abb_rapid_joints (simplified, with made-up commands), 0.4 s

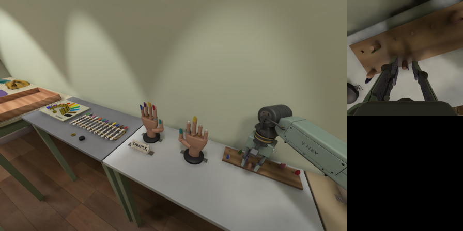R joints 62 99 -83 103 -79 94 -118, 712 -82 837, 0 0 -100, -33 -94 0, 33. Torso joints 569. Base. Camera 235 41 1319, 75 39 -54, 46 -89 0
MoveAbsJ [62.1,99.4,-83.4,103.4,-79.4,94.2,-118.3], v10, fine, tool0;
g_MoveTo 33.3;
Set_torso [569.0];
Set_base [0.0,0.0,0.0];

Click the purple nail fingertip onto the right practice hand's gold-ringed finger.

MoveAbsJ [61.9,99.4,-83.5,103.2,-79.4,94.2,-118.3], v10, fine, tool0;
g_MoveTo 0.3;
Set_base [0.0,-0.2,0.0];
